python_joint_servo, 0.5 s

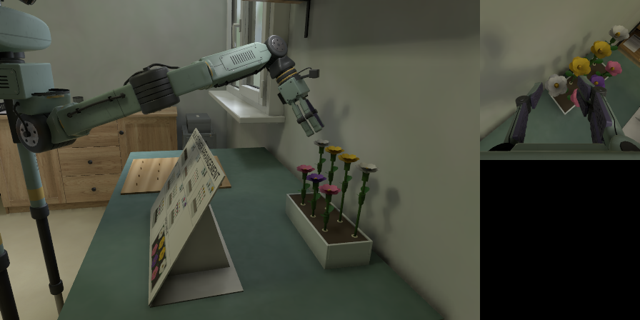R joints 34 109 -84 59 -108 88 65, 964 -117 290, 47 -36 -81, -64 -76 -3, 61. Torso joints 613. Base. Camera 566 -929 465, 20 93 -31, 98 -21 2
arm.servo_j([0.596, 1.904, -1.473, 1.033, -1.890, 1.530, 1.135])
arm.gripper.move(0.061)
torso.move(0.613)
base.move(0.000, 0.000, 0.000)

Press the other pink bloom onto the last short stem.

arm.servo_j([1.007, 1.876, -1.283, 1.472, -1.769, 1.478, 0.887])
